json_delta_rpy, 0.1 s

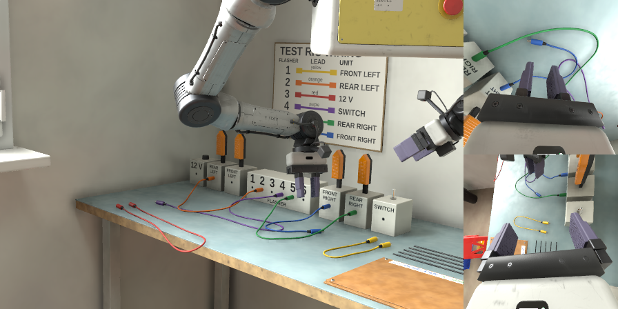R 240 -119 227, 41 68 -61, 80 -59 -12, 94. L 366 95 96, -29 -4 -96, -13 99 0, 27. Base. Camera -1182 351 456, 99 -4 -17, -3 -100 2

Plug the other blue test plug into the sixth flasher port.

{"left": {"position": {"x": -3.8, "y": 1.0, "z": -0.5}, "rotation": {"roll": -0.6, "pitch": 2.4, "yaw": 6.9}}}
